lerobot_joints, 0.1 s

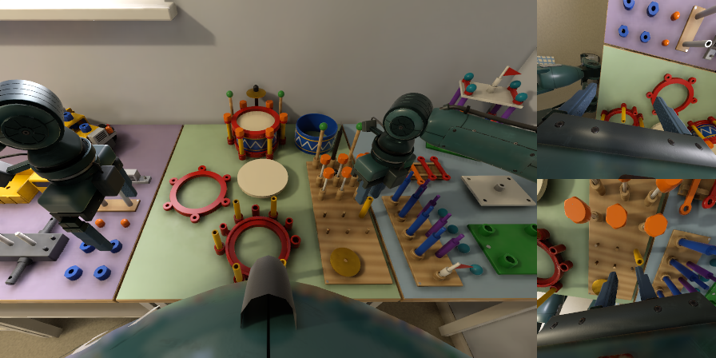R joints 72 51 -80 105 78 -89 29, 446 -228 114, 0 0 -100, 41 -91 0, 32. L joints 77 71 -76 130 88 -94 -31, 343 269 185, 1 -1 -100, 100 0 1, 100. Torso joints 367. Base. Head 0 48. Camera 108 0 545, 67 0 -74, 0 -100 0
{"right_j1.pos": 71.5, "right_j2.pos": 51.0, "right_j3.pos": -79.5, "right_j4.pos": 105.4, "right_j5.pos": 77.8, "right_j6.pos": -89.0, "right_j7.pos": 29.2, "right_grip.pos": 29, "left_j1.pos": 77.0, "left_j2.pos": 71.0, "left_j3.pos": -75.6, "left_j4.pos": 130.3, "left_j5.pos": 87.6, "left_j6.pos": -93.5, "left_j7.pos": -31.4, "left_grip.pos": 91, "t1.pos": 366.6, "forward.pos": 0.0, "left.pos": 0.0, "turn_left.pos": 0.0, "pan.pos": 0.0, "tilt.pos": 48.0}

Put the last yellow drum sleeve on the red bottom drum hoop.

{"right_j1.pos": 70.5, "right_j2.pos": 51.3, "right_j3.pos": -79.1, "right_j4.pos": 100.7, "right_j5.pos": 77.1, "right_j6.pos": -88.2, "right_j7.pos": 32.9, "right_grip.pos": 29, "left_j1.pos": 77.0, "left_j2.pos": 71.0, "left_j3.pos": -75.6, "left_j4.pos": 130.3, "left_j5.pos": 87.6, "left_j6.pos": -93.5, "left_j7.pos": -31.4, "left_grip.pos": 91, "t1.pos": 366.6, "forward.pos": -0.1, "left.pos": 0.0, "turn_left.pos": 0.0, "pan.pos": 0.0, "tilt.pos": 48.0}
